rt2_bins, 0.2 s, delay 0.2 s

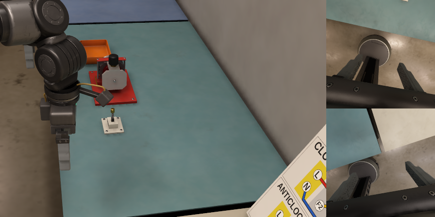R 451 -413 236, 0 0 -100, 0 -100 0, 110. L 339 -4 237, 0 0 -100, 7 -100 0, 81. Camera 508 -1218 868, 15 82 -55, 99 -13 7

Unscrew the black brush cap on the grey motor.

0 128 128 128 128 128 128 0 156 150 122 128 129 150 138
